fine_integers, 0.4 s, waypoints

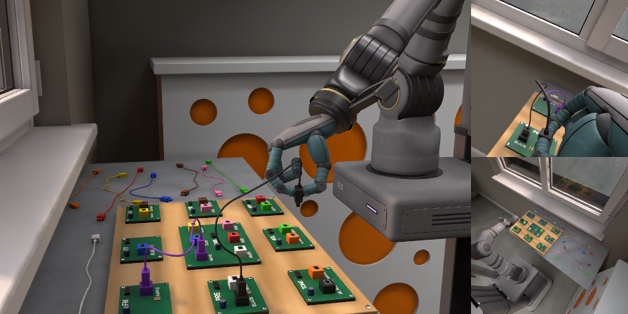R 396 368 942, 8 41 -91, 100 -6 7, 1, tips 17 28 91, 16 46 92, 6 38 52. Base. Camera 577 965 1133, -17 -96 -22, -98 17 -1
39571,36777,94190,-20593,-19764,-5138,110,1667,2849,9063,1555,4632,9182,560,3806,5245,0,0,0

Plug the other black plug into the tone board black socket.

36047,38331,87368,-20110,-17402,-6451,18,1774,3815,8596,1711,3734,8671,560,3809,5237,2,-11,0
